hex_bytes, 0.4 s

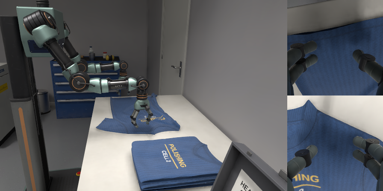R -1 509 1067, 1 100 0, -89 1 -46, 55, tips 0 -37 145, 12 35 147, -12 36 147. L -153 508 1622, 1 100 0, 100 -1 -5, 55, tips 0 37 145, 12 -36 146, -12 -36 146. Base. Camera 559, 1 31 95, 100 -2 0

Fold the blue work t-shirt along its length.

7FD8449247E680180A8ED8008008008008008008008008007EB7979268297FB7FD8FD800800800800800800800800800800800800
